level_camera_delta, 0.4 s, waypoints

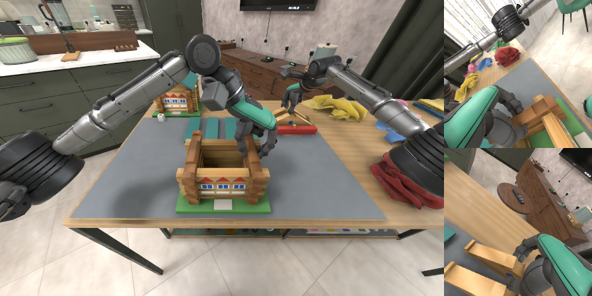R 281 314 578, -1 100 -1, 0 1 100, 33, tips 14 22 124, 24 71 126, 7 71 125, -10 40 66, -21 39 60. L 73 245 252, 0 100 -3, -100 -1 -4, 19, tips 15 -29 124, 23 -63 125, 6 -64 125, -10 -43 56, -22 -42 51. Base. Head 0 29. Camera 378, 0 68 73, 100 0 0

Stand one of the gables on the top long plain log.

R500501500500500500488t501505500i500493500m500493500r500500500l500500500 L500501500500500500501t500501500i501499500m500499500r500500500l501501501 B500500500 E499500
